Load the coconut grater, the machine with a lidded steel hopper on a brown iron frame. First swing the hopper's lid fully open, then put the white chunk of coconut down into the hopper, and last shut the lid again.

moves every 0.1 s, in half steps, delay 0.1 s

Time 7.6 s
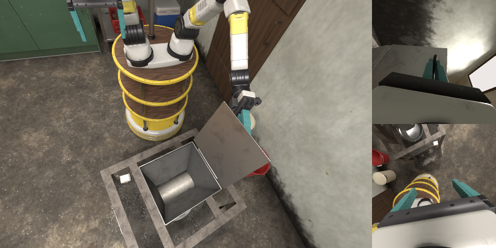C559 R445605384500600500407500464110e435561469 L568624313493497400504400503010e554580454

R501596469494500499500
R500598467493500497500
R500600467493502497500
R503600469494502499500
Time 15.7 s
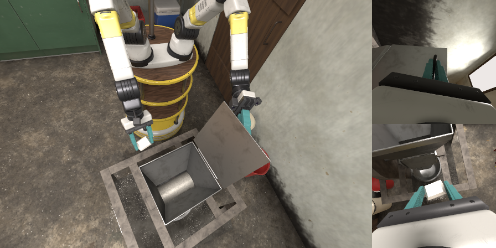C559 R483686326521590463416497446061e439578421 L568624313493497400504400503010e554580454

R551414467497504496500
R554420462497504496500
R563434453
R567450444497502496500
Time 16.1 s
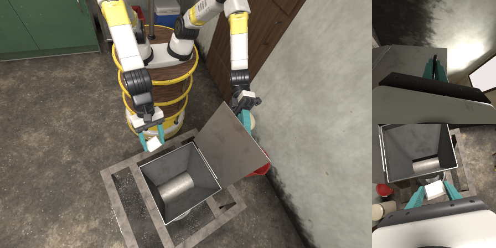C559 R495667317522589461414499448061e444577421 L568624313493497400504400503010e554580455

R570474435
R571496431
R565518432496500499500
R556530438
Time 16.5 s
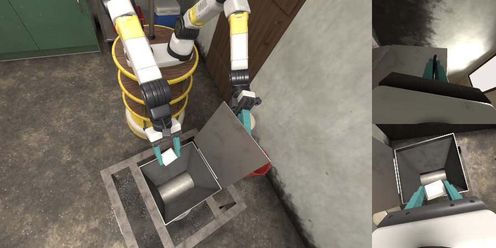C559 R511664302523589461414500449061e455586410 L568624313493497400504400502010e554580455

R540530450
R525524467498500498500
R512510486
hold
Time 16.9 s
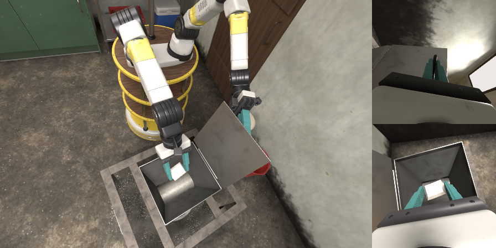C559 R519670292524588459414500449061e463599400 L568624313493497400504400502010e554579455

hold
hold
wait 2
R499500504
R497500505
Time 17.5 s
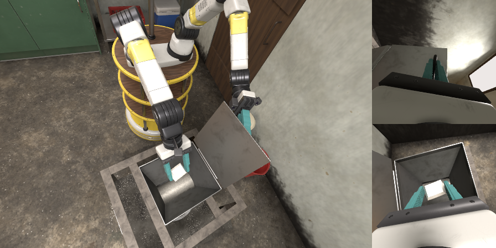C559 R519670292524588459414500449061e464599399 L568624313493497400504400502010e554579455

hold
hold
hold
R500518502502500502500
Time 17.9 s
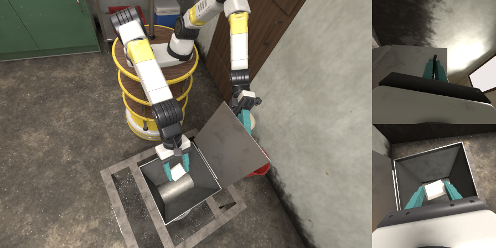C559 R518670292524588459414500449061e463599400 L568624313493497400504400502010e554579455

R502542502505498503500
R504570501509498505500
R504588499511500504500
R504596499509500505500
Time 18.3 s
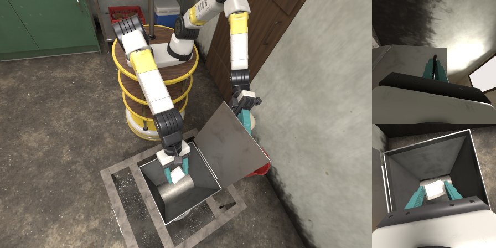C559 R519682292522591464414500448061e465604396 L568624313493497400503400502010e554579455

R500594500505500505500
R500578502
R498560502
R498542502500500500500
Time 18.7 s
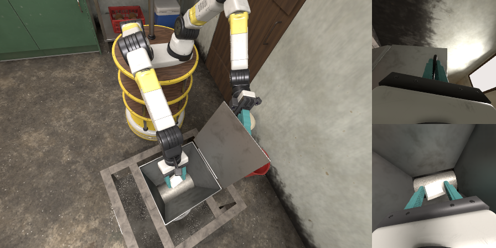C559 R520702291519593467414500448061e469614391 L568624313493497400503400502010e554579455

R498528502502500500516
R501514504
hold
hold
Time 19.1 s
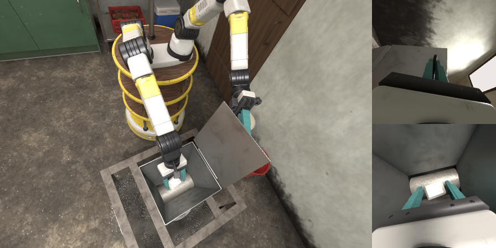C559 R519708291519593468414500448077e469618389 L568624313493497400503400502010e554579455

hold
hold
R499476504498500498500
R497450505496500499500
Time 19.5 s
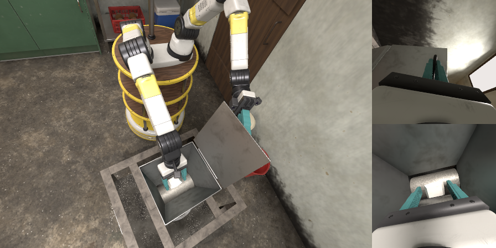C559 R520707291520593468414500448077e469618389 L568624313493497400503400502010e554579455

R497422505493500497500
R499406506493500495500
R497394507493500495500
R493392507493500495500
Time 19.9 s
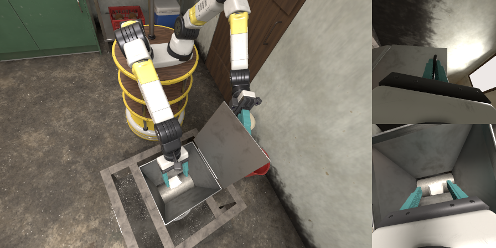C559 R519689292522590464414500448077e466608394 L568624313493497400503400502010e554579455

R478396502493502495500
R457406495493504497500
R431428488496506499500
R409450481498508498500
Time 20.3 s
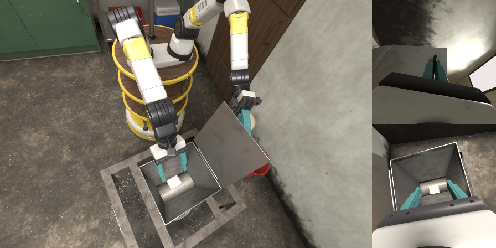C559 R512667291524588458413500450077e461598400 L568624313493497400503400502010e554580455

R399462477498508498500
R399470477498508498500
R399472477498508498500
R397474477498508498500
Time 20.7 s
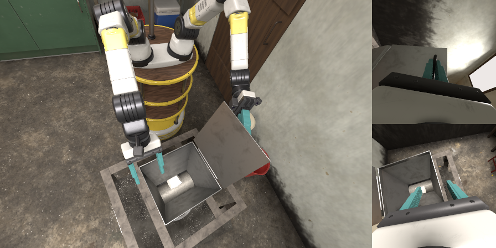C559 R490660285522587456410500456077e451595401 L568624313493497400503400502010e554580455

R397476477496508501500
R399478477496508501500
R401480477498506498500
R407484479498506498500
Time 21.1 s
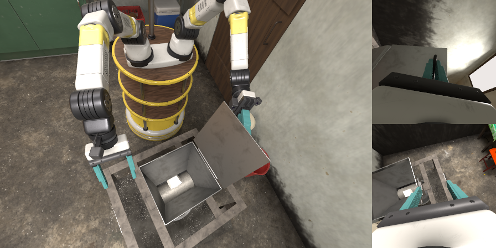C559 R467655280520586453408500461077e442596401 L568624313493497400503400502010e554580455

R429486486
R454488490498504500500
R477496496498502500500
hold
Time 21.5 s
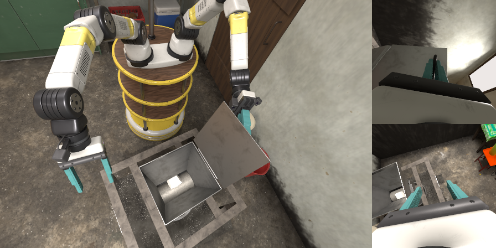C559 R453653276519585451407500464077e436601398 L568624312493497400503400502010e554580455

R501496504
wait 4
R503496506
hold
hold
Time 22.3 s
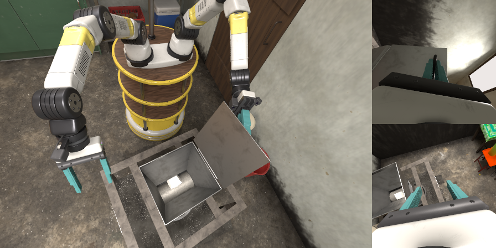C559 R453652276519585451407500464077e436601398 L567623312493497400503400502010e554580455

hold
L485488494503500495500e486500492
L467482483508500488500e474496492
R501500504 L444478471513500480500
